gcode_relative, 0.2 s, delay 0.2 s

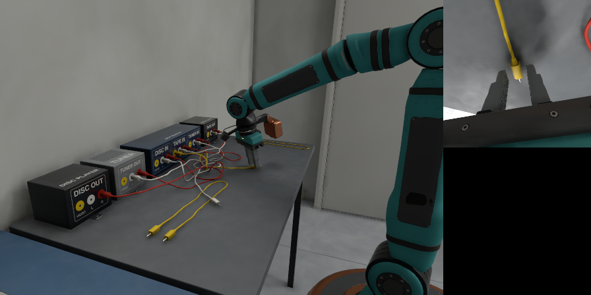R 500 -254 825, -19 -17 -97, 66 -75 0, 28. Camera 361 769 1198, 24 -93 -29, -97 -25 1

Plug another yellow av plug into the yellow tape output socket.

G4 P0
